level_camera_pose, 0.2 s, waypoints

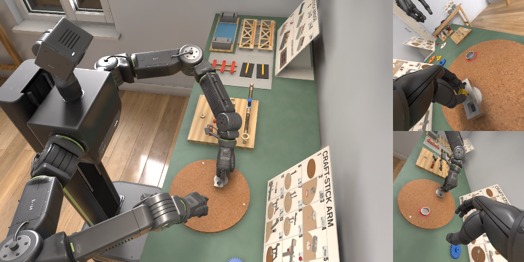R -52 817 375, 0 100 0, 71 0 70, 47, tips 13 10 104, 20 69 106, 5 69 105, -9 34 55, -18 33 50. L 44 967 597, -1 100 -4, 16 4 99, 8, tips 12 -28 104, 19 -49 106, 5 -47 105, -8 -35 47, -18 -35 43. Base. Camera 1014, -4 77 64, 100 5 0
R487704344500600500571500570047t500500500i500500500m500500500r500500500l500500500 L511742399499600496516504599008t500500500i500500500m500500500r500500500l500500500 B500500500

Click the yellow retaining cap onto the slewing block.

L511744399499600496516504599000t502479492i498512495m499510495
